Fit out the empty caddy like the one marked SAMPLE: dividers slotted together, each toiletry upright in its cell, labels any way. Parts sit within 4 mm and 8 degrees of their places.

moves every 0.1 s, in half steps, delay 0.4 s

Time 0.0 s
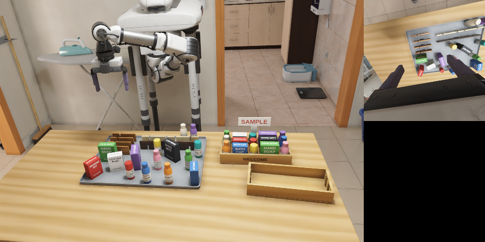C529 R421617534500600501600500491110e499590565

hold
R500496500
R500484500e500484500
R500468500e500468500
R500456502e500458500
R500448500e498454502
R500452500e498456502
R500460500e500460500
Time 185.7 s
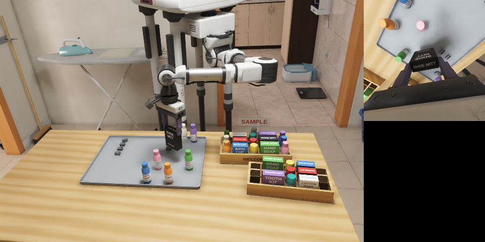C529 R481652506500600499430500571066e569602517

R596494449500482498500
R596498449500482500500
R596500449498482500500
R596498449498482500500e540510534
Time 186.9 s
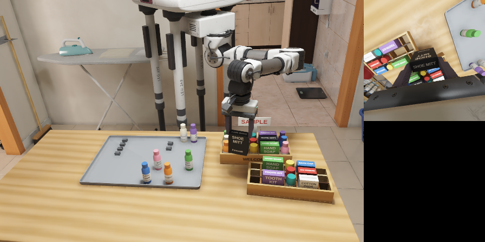C529 R541643473499600501408499539066e600600539

R544514476498492500500
R522512487498496500500
R511506495
R504502499
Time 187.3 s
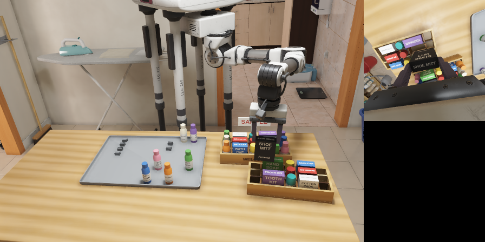C529 R561644463499600501404499527066e603600541

R502500498500498500500
hold
hold
hold
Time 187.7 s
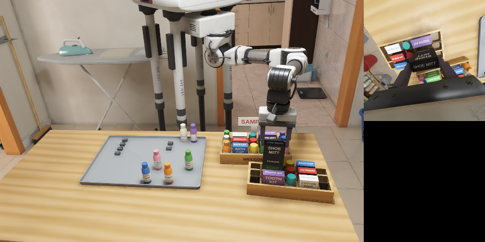C529 R566646460499600500403499525066e603601542

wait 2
R500522500
R500546502500502498500
R500556500
R500556500e504536503
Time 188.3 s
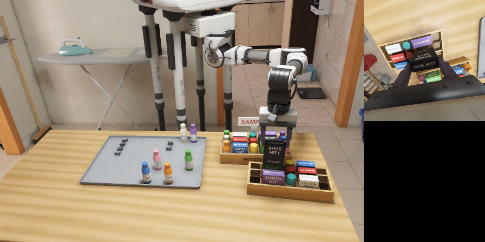C529 R566646460499600500403499524066e603601541

R500550500
R500544500
R500540500
R500536500
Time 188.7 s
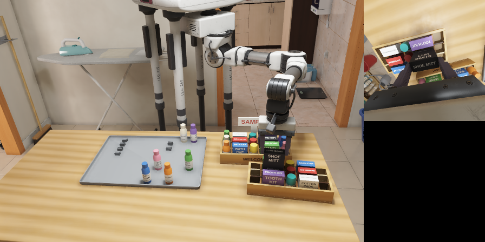C529 R566656460500600500403500525066e603605542

R500530500
R500522500
R500510500
hold
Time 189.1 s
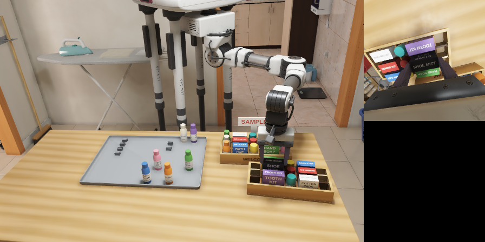C529 R566666460500600500403500525066e604611542

R500500500
hold
hold
R500500500500500500510
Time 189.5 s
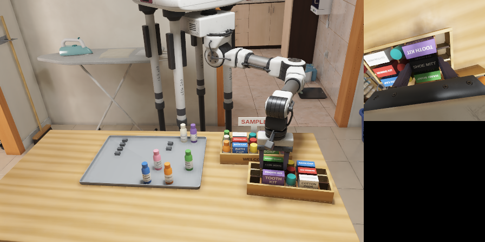C529 R566669460500600500403500525066e604613542

R500500500500500500509
hold
hold
hold
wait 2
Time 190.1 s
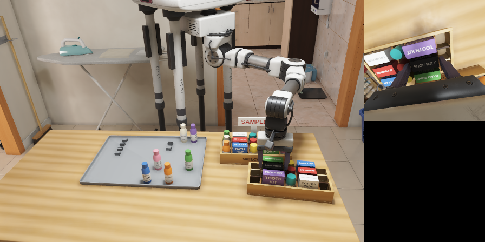C529 R566670460500600500403500525076e604613542

hold
R500474500
R494450501
R463446505500510500500
R428458510500520500462
R406474509500524500500
R400488510502526500500
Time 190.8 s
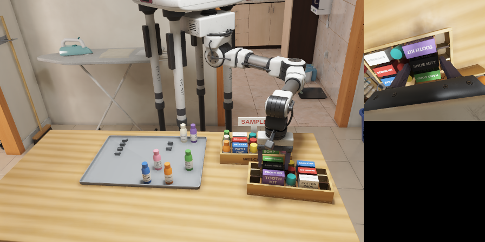C529 R566668460500600500403500525075e604612542

R397496511502528500500
R397500511500528500500
R397502511500528500500
R399504512500528500500
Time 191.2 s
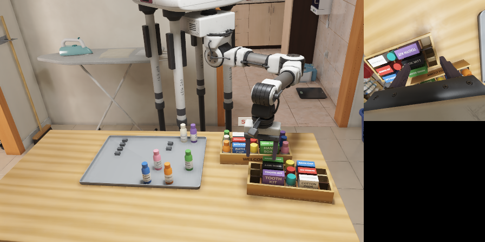C529 R553658462500600500407500536071e600607538

R399504512500528502500e447508460
R397502511500528502500
R397504511500526500500
R397504511500526500500
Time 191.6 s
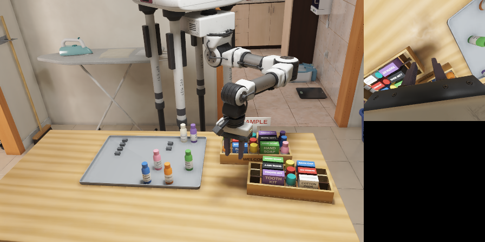C529 R530658465501600500417500555037e591607530

R399504512500528500500
R399506512500528500500
R400508510500526502500
R404510510500526502500
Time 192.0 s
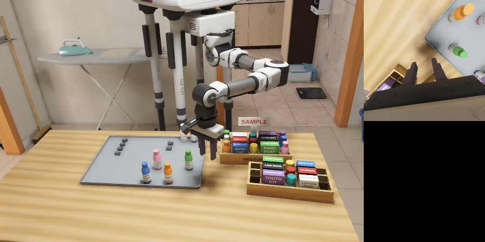C529 R508659467500600500430500571037e579607522

R428514508500520500500
R455516506498512500500
R477512503498506502500
R488506502
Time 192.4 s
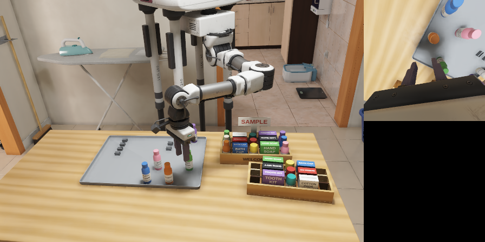C529 R486660470500600500446500584037e563607515

R494502501500502500500
hold
hold
hold
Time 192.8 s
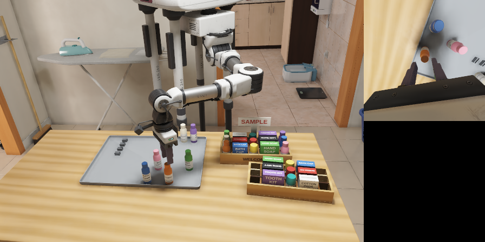C529 R474663471500600500456500590037e555608513

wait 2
R500516498
R501530496
R500532498
R500526500
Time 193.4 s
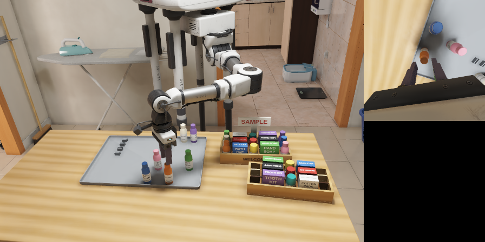C529 R474663471500600500456500590037e554608512

hold
R500504500
hold
R500500500500500500474
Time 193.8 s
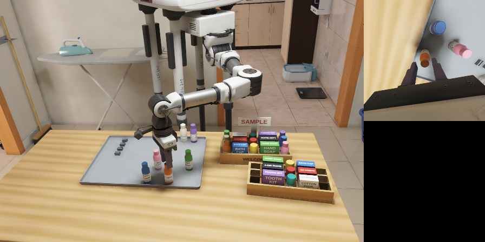C529 R474668471500600500456500590037e554610512

hold
hold
hold
hold
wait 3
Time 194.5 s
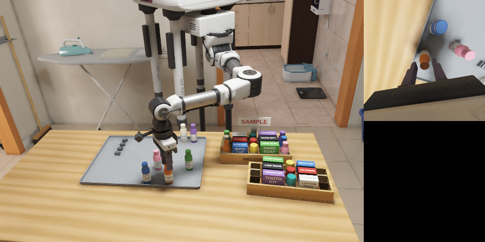C529 R474670471500600500456500590037e554611512

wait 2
R500474500
R506448499
R533436499500504500500
R563436495500508500500
R586450494502512500500
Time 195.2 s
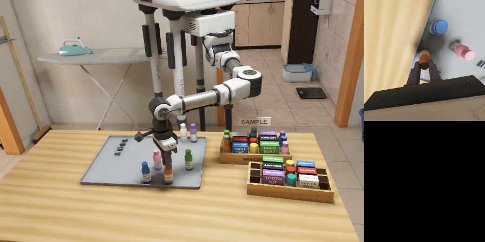C529 R474670471500600500456500590020e554611512

R596466494502514500500
R600478492500516500500
R602482493500516498500
R602484493500514498500e568502536
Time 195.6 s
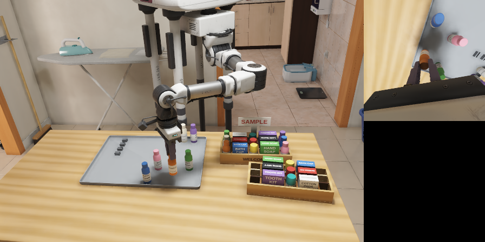C529 R481657470500600499459501591020e560605514

R602486493500514500500
R604488491502516500500
R604486493502516498500
R602488493500514498500
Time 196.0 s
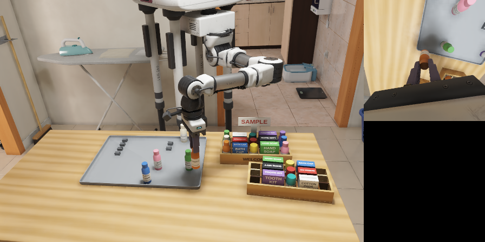C529 R502651469500600500470500595020e576602520

R602488493500514500500
R604488493500516500500
R604488491500516498500
R602488491500514498500
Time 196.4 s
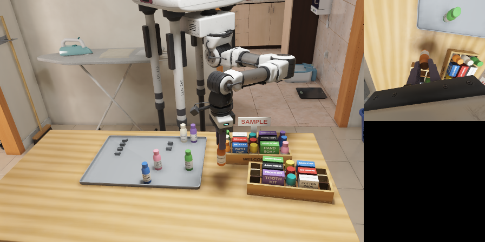C529 R525648467500600500481500598020e589603529

R602486493500514500500
R604486493500516500500
R604486493500516498500
R602488493500514498500
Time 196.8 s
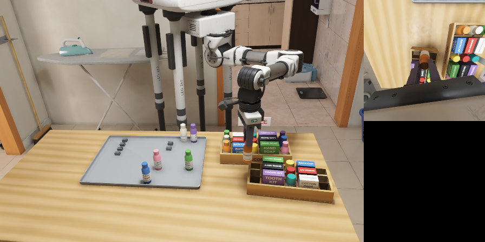C529 R548646465500600500493500600020e599602537

R602488493500514500500
R604492493500516500500
R604496493500516498500
R602506493500516498500
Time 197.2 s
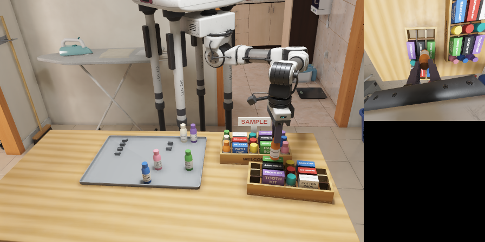C529 R570643463499600500505500600020e605600544

R594516493500514498500
R567526496498510500500
R535530497
R514524498500502498500
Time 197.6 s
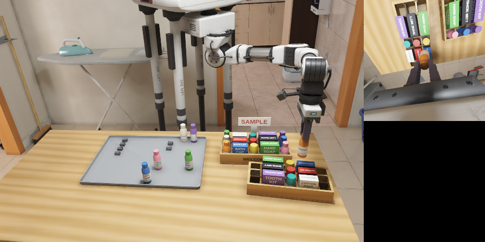C529 R593641461499600501516500599020e608599548

R506512499
R502504500
hold
hold
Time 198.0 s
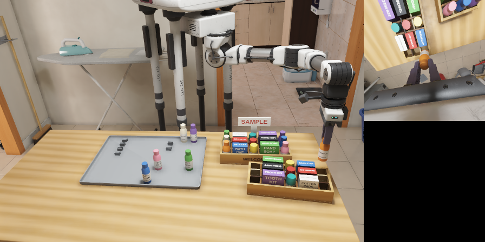C529 R608646460499600500524500597020e609601549

R500500500
hold
hold
hold
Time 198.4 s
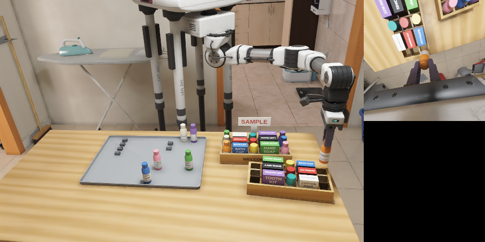C529 R608648460500600500524500597020e609602549

R498522500498500502500
R496542499
R498552500
R498550500
R500546500
R500540500
R500538500e500530502
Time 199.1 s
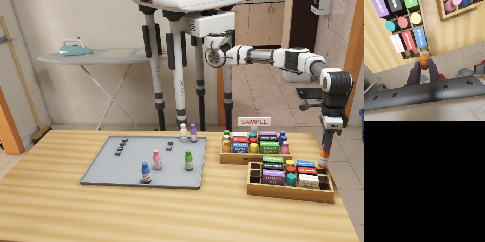C529 R608654460499600499524501597020e610604550

R500536500e500524502
R500530500e500516502
R500520500
R500510500
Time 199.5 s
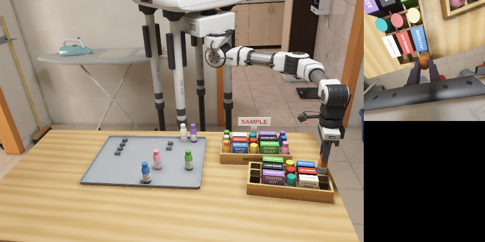C529 R608664460499600499524501597020e610609550

hold
hold
R500500500500500500510
R500500500500500500506
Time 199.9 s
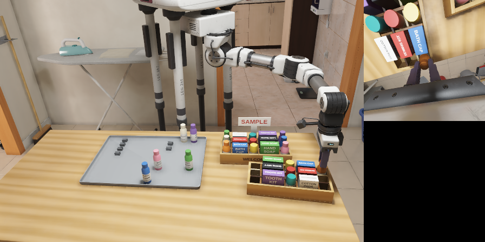C529 R608669460499600499524501597020e610614550

hold
hold
hold
hold
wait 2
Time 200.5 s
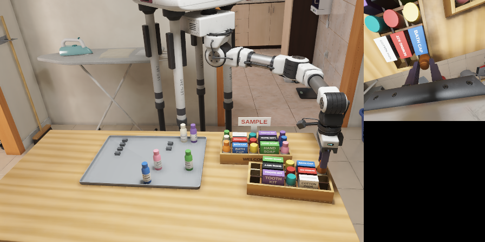C529 R608669460499600499524501597026e610614550

R500474500
R495446503
R469440520
R442450538500502500511
R424470552
R413486558
R409496560502502502500
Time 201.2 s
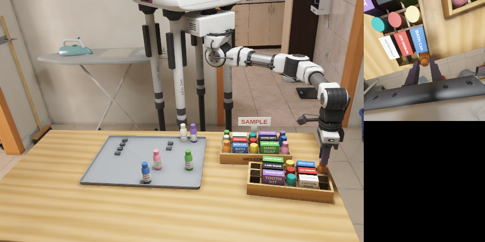C529 R608664460499600499524501597026e610611551

R409502560
R409504560e509514520
R409504560500502500500e505516511
R409504560
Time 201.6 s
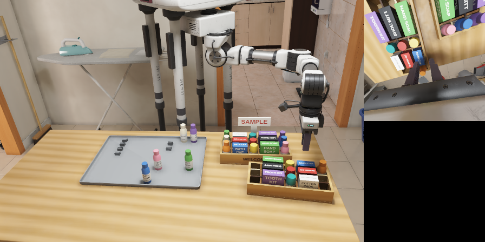C529 R592656470500600499525501597027e615608558

R409504560502502502500
R408506562
R406504561502502502500
R407504559
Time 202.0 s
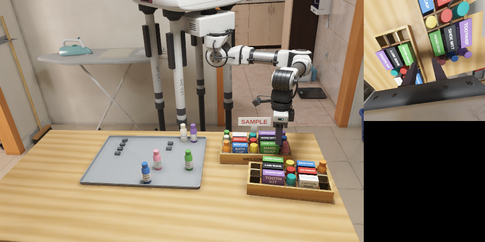C529 R573657484500600499526501596037e617610562

R409504560502502500500
R411504560502504500500
R411504560
R409504560e471504451
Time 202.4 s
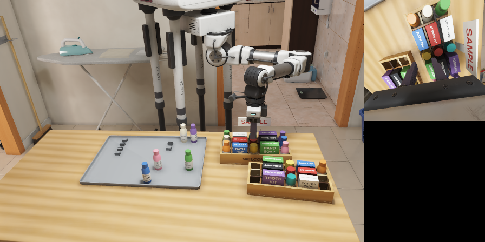C529 R553657497500600499528501596037e616611561

R409504560e464504444
R411504560500502500500e456500439
R411502560500504500500
R409504560
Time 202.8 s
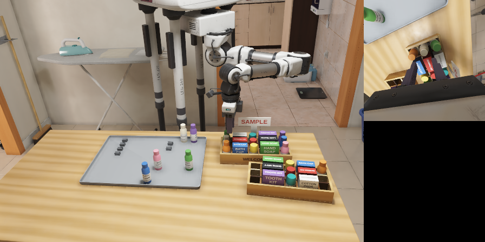C529 R534658510500600499529500596037e612611554

R409506560502502502500
R411508558
R417510557
R435514543502502500500
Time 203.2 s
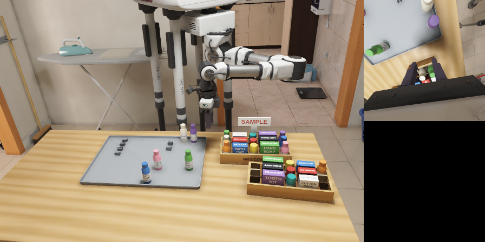C529 R514659524501600499531501595037e602610540

R458516526
R478512513
R489506506
R495502503
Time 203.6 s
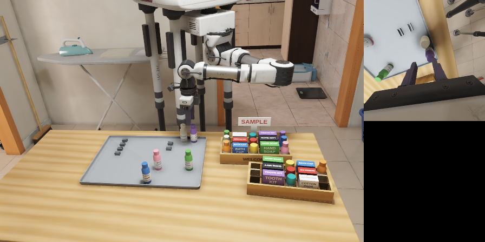C529 R495660536500600499532500595037e584609525

hold
hold
hold
hold
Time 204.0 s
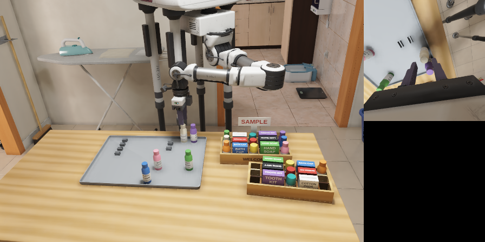C529 R489663540500600500532500595037e577610520

R500518500
R500532498e500526502
R501532496e502524502
R502526498
R500514500
hold
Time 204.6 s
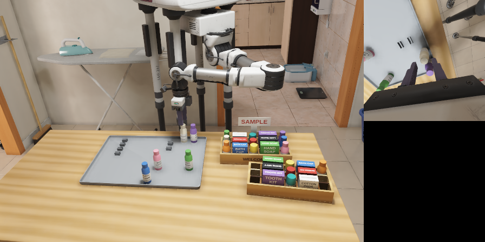C529 R489664541500600500532500595037e577610520

R500500500
R500500500500502500474
hold
hold
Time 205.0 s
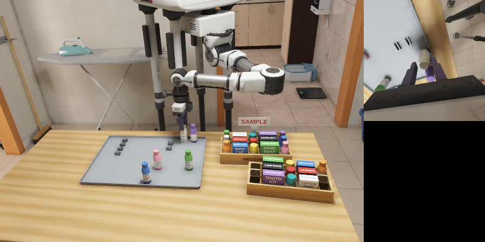C529 R489670540500600500532500595037e577614521

hold
hold
hold
hold
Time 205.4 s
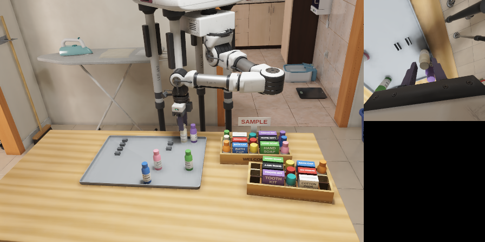C529 R489670540500600500533500594036e577614521

hold
R500472500
R500442500
R500418500
R500404500
R507398495500498500500
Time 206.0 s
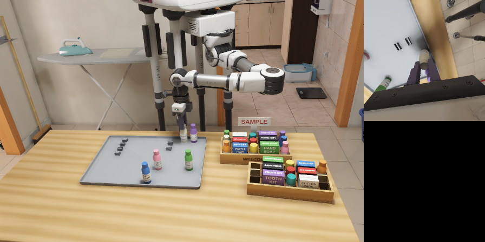C529 R489670540500600500533500594020e577614521

R518406486e521424519
R545434466e553446538
R571464446e581466558
R584486435500498500500e587480569
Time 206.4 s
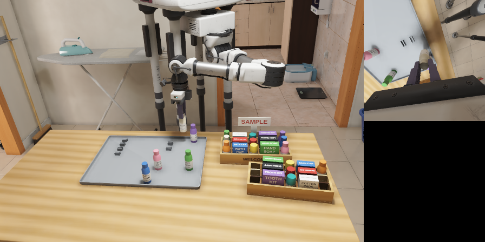C529 R489653540500600500533500594020e576605520

R586494436e577498566
R586498436e566514560
R586502436500498498500e558492563
R586504436e550484562
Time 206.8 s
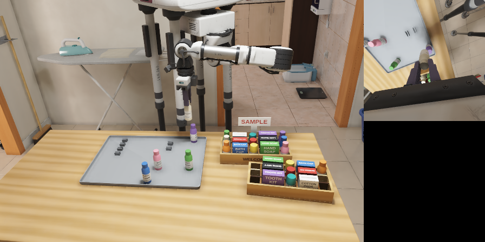C529 R498639533500600500532500595020e587594528

R586502436498496500500e541504552
R586502436
R586504434
R584504435500498498500e519490533
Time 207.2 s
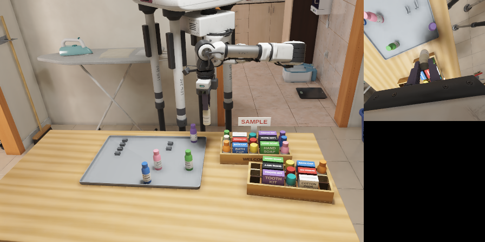C529 R517638519500600501531500595020e603593542

R586502436e514474530
R586500436498498498500e511482524
R584502435
R584504435498498500500
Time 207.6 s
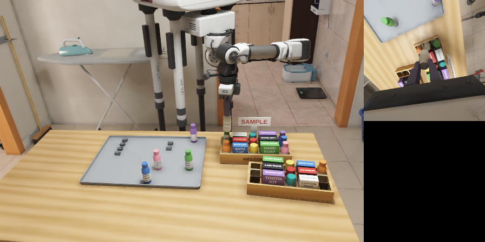C529 R535639505499600500530500595020e611596552

R584502435500498500500
R586502436500498498500
R584502435
R584502435498498500500
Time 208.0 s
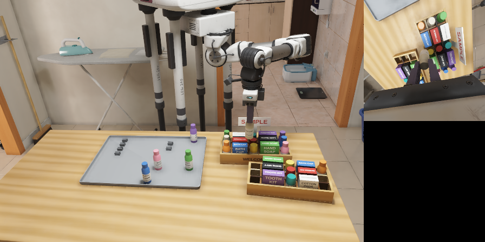C529 R554639490500600500528500596020e613593557

R584504435
R584504435498498498500
R582504435
R582506435498498498500
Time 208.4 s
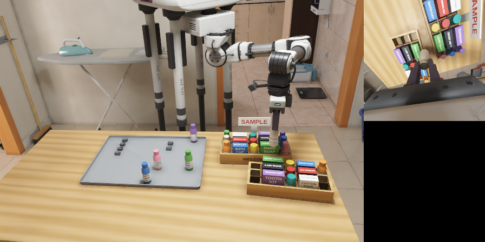C529 R572640476500600501527499596020e612594556

R578510436
R559514452500498500500
R537516469
R517512482
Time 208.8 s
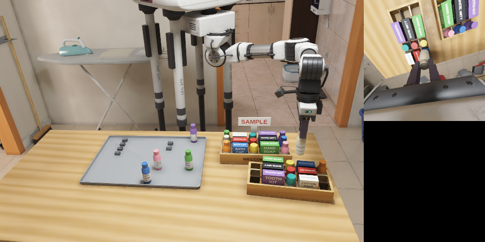C529 R591641462500600501526500597020e609595549

R505506491498500498500
R503502496
R502500498
hold
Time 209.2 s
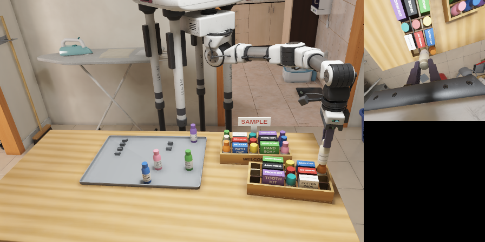C529 R605644452499600501524499597020e602596541

hold
hold
hold
hold
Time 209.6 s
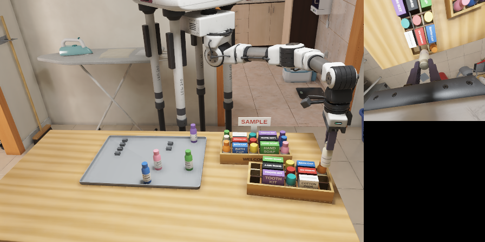C529 R606645450500600500524500597020e601597540

R500524498
R500550498498500502500
R500562500
R500560500
R498554500
R498546500
